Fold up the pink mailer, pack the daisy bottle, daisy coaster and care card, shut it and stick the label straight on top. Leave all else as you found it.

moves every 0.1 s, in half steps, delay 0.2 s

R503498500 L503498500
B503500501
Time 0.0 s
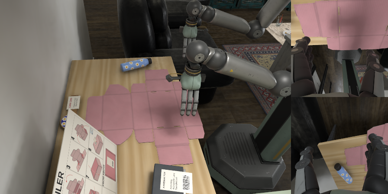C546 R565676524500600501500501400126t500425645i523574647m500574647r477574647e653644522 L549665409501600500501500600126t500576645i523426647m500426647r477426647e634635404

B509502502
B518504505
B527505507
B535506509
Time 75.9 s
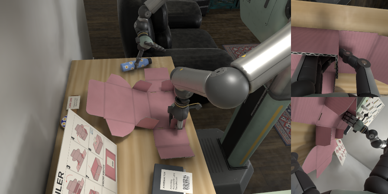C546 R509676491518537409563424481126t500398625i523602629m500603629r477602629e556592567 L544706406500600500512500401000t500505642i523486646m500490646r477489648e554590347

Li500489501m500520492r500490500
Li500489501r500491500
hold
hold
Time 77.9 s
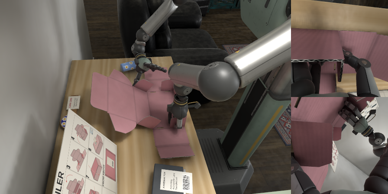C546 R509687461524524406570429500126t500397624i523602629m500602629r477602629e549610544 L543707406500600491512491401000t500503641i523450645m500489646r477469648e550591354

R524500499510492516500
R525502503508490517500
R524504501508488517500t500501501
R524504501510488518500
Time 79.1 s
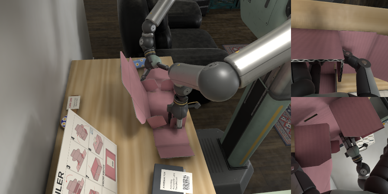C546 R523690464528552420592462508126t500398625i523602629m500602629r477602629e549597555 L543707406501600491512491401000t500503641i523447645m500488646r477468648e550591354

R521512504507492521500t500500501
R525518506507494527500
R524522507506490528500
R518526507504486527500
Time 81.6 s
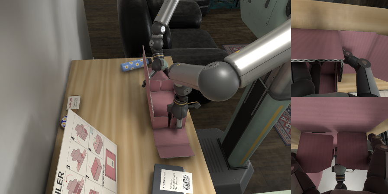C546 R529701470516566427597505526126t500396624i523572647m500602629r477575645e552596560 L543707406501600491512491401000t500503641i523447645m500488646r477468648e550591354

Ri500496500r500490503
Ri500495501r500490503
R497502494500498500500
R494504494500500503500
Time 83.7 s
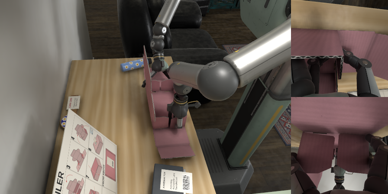C546 R528703470513566426596511526126t500397625i523566646m500602629r477573645e553597561 L544706406501599490512490401002t500505641i523447645m500486647r477468648e550591355

L503416489504500501500t500525503i500492501m500481499r500491499
L504422476510500504500t500527503i500492501m500481500r500490499
L506446458518502507500t500523502i500490501m500484500r500490499
L508474446527502507500t500519501i500494502m500486501r500489500
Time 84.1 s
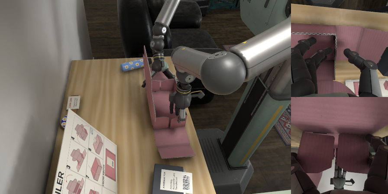C546 R528703469513566426596511526126t500397625i523566646m500602629r477572645e553597561 L544688405500600492512492401033t500523644i523438646m500472646r477460647e549581350

L508492441531502508500t500516500i500493501m500488500r500489500e602484381
L508496441531504511500t500511500i500495500m500491500
L508496441531504511500r500497500
L510496442530502510500
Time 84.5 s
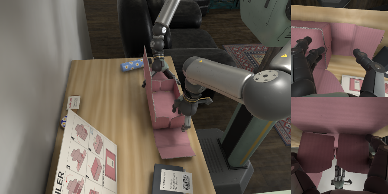C546 R528703469513566426596511526126t500397625i523566646m500602629r477572645e553597561 L545682394493599512510513401071t500544645i523428647m500456647r477447647e565574326

L507496442530502510500t500502500i500501500r500502500
L507496442531502511500r500503500
L507502442531502511500i500502500r500503500
L507510442530504510500i500502500r500503500
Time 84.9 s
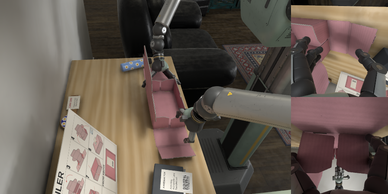C546 R528703469513566426596511526126t500397625i523565646m500602629r477572645e553597561 L547681381486593534506535407078t500548645i523427647m500452647r477446647e593573309

L506530449524502510500i500503500r500503500
L504556465516502507500i500503500r500503500
L501572479i500503500r500503500
L501574490503500500500i500502500e460532514
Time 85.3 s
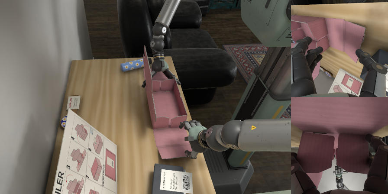C546 R528703469513566426596511526126t500397625i523565646m500602629r477572645e553597561 L548685370480583552501553415079t500549645i523430647m500452647r477449647e610572304

L501554496i500502500e469522511
L501522499i500502500
Li500503500
Li500503500
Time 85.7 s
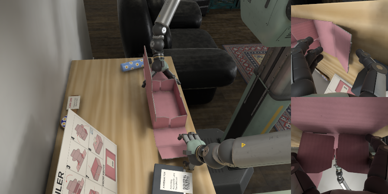C546 R528703469513566426596511526126t500397625i523565646m500602629r477572645e553596561 L548698367480582554500555417079t500549645i523433647m500452647r477451647e603578306

Li500503500
Li500503500
hold
Li500503500
hold
Li500503500
Li500503500
Li500503500
Li500503500
Li500503500
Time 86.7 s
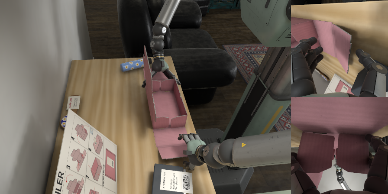C546 R528703469513566426596511526126t500397625i523565646m500602629r477572645e553597561 L549698367480582554500555417079t500549645i523441647m500452647r477451647e603578306

Li500503500
Li500503500
Li500503500
Li500503500
Li500504500
hold
Li500504500
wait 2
L501514513500498500500
L503524528500496500500
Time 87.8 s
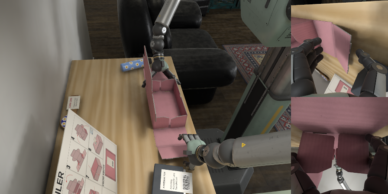C546 R528703469513566426596511526126t500397625i523565646m500602629r477572645e553597561 L549698367480582554500555417079t500549645i523451647m500452647r477451647e603578306

L500518545
L494506559
L494500565
L494498559
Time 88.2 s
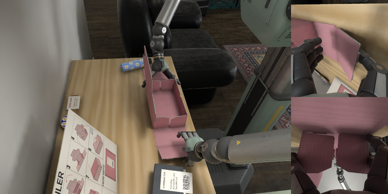C546 R528703469513566426596511526126t500397625i523565646m500602629r477572645e553597561 L548702375479582554502555417079t500549645i523451647m500452647r477451647e600581308

L496498547
L497498534
L499488521e487496504
Rr500496502 L500476514
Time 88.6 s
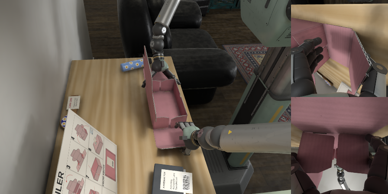C546 R528703469513566426596511526126t500397625i523565646m500602629r477572645e553597561 L547702385479582554502555417080t500550645i523451647m500452647r477451647e596585310

Rr500493504 L497464514
Rr500494504 L497454520
Rr500492504 L490446530500500497500t500497500
Rr500487504 L484440541500502494500t500496500
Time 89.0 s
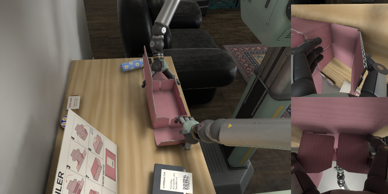C546 R528703469513566426596511526126t500397625i523566646m500602629r477574645e553596560 L547696389479582553502555416082t500552645i523451647m500452647r477451647e595583310

Rr500485505 L480440554503502494500t500495500
L477444565503500494500t500494500
L477454571501500493500e443490523
L476464572501502493500t500495501
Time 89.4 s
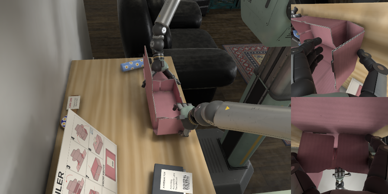C546 R528703469513566426596511526126t500397625i523565646m500602629r477573646e553596561 L544684398482583554504555417082t500552644i523451647m500452647r477451647e593579310

L480478571
L487488558501500499500
L497496511
L504502462t500499500
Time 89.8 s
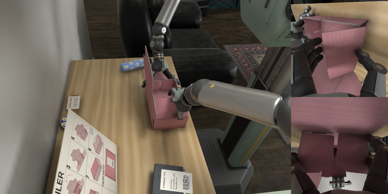C546 R528703469513566426596511526126t500397625i523565646m500602629r477572646e553597561 L539677412486583554506555417078t500548645i523451647m500452647r477451647e580578316

L510514431
L511526418
L510534419t500501500
L508534429t500502500e531496486
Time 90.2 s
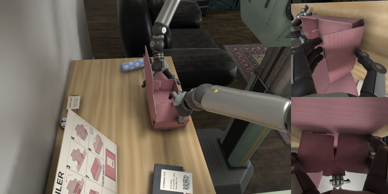C546 R528703469513566426596511526126t500397625i523564646m500602629r477572646e553597561 L540678407485583554506555417077t500547645i523451647m500452647r477451647e584578314

L507512439
L504486448t500502500
L506476452
L507474450
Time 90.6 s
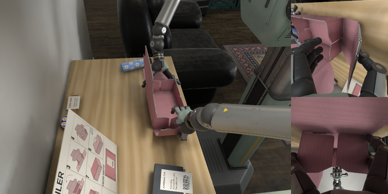C546 R528703469513566426596511526126t500397625i523564646m500602629r477572646e553596561 L542683389485583554506556417078t500548645i523451647m500452647r477451647e593576309

L508470432
L510468422
L507480448
L503494483
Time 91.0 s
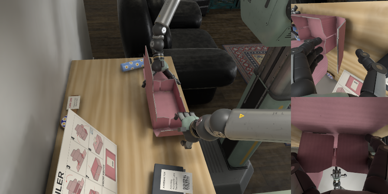C546 R528703469513566426596511526126t500397625i523564646m500602629r477572646e553596561 L544677376485583554506556417079t500549645i523451647m500452647r477451647e603572305

hold
hold
L513506465499500504500
L525520435499500510500
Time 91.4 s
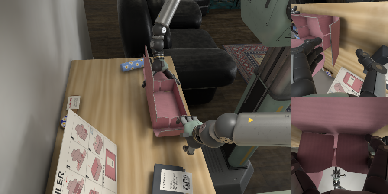C546 R528703469513566426596511526126t500397625i523564646m500602629r477572646e553596561 L544675371485583554506556417079t500549645i523451647m500452647r477451647e608570304

L527554453500500508500
L516584493500500506500
L494584531500500500500e436534516
L479564558499500496500e421536523
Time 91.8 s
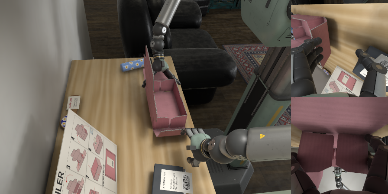C546 R528702469513566426596511526126t500397625i523564646m500602629r477572646e553596561 L549681362482582554503555417079t500549645i523451647m500452647r477451647e614570303

L466522579e432528523
L466486588500498497500e448514518
Rr500497500 L476470583e460504514
Rr500498499 L487472575500500500500e467504513
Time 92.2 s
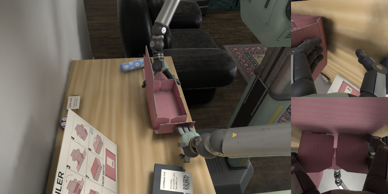C546 R528703469513566426596511527126t500397625i523564646m500602629r477572646e553596561 L543694375483582554504555417079t500549645i523451647m500452647r477452647e599577307

Rr500499499 L493488569504502504500e472512514
Rr500495501 L494504565508502506500
Rr500490503 L497510559
Rr500487504 L496508555499500501500
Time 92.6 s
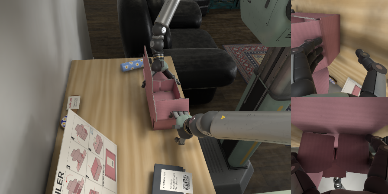C546 R528703469513566426596511526126t500398625i523566646m500602629r477574644e553597560 L540690392482581556503557418079t500549645i523452647m500452647r477452647e592579310

L496506558492498500500
L496504558487498499500i500499501
L503504557489498500500
L509504551492498500500e462512527
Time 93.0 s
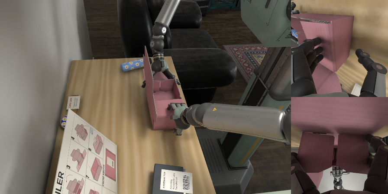C546 R528703469513566426596511526126t500398625i523565646m500602629r477572645e553596561 L539691404482581555503556417079t500549645i523451646m500452647r477452647e585584315

L510502530
Rr500495503 Li500502500
Rr500494504 L501500501
hold
